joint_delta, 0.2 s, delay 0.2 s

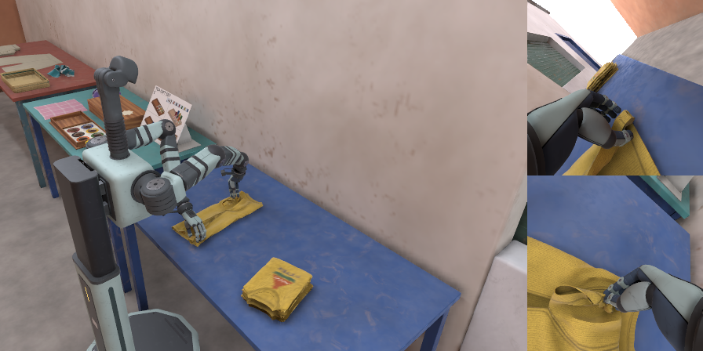R joints 99 -14 25 45 14 -49 -61, 564 16 44, -24 -34 -91, 32 86 -40, 0, tips 13 36 104, 19 43 106, 3 40 106, -11 39 102. L joints 94 8 37 120 -19 19 -94, 264 -103 25, -10 -31 -95, -8 95 -30, 34, tips 13 -16 105, 18 -63 105, 4 -63 105, -11 -63 102. Torso joints 738. Base. Camera -481 -1304 1151, 59 63 -51, 74 -68 2

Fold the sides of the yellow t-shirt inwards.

Rt507538474i495473484m501487492r500500500 L546469513506568504583501t500500500i500500500m500500500r500500500
